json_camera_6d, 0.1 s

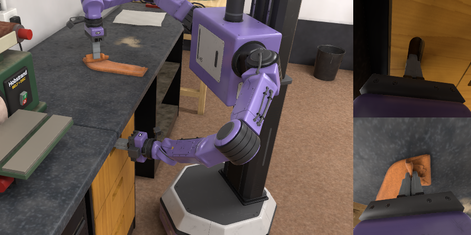R -327 -252 1499, -5 85 52, -48 -47 74, 6. L -217 86 1274, -94 -13 31, 4 87 49, 0. Base. Camera 876, 5 -85 -52
{"right": {"position": [-0.327, -0.252, 1.499], "rotation": [-0.876, 0.211, -0.434, -0.480, -0.475, 0.738], "gripper": 0.006}, "left": {"position": [-0.217, 0.086, 1.274], "rotation": [0.327, -0.473, 0.818, 0.041, 0.872, 0.487], "gripper": 0.000}, "base": [0.000, 0.000, 0.000]}

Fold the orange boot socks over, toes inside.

{"right": {"position": [-0.327, -0.252, 1.499], "rotation": [-0.876, 0.211, -0.434, -0.480, -0.475, 0.738], "gripper": 0.046}, "left": {"position": [-0.217, 0.087, 1.275], "rotation": [0.327, -0.473, 0.818, 0.043, 0.872, 0.487], "gripper": 0.030}, "base": [0.000, 0.000, 0.000]}
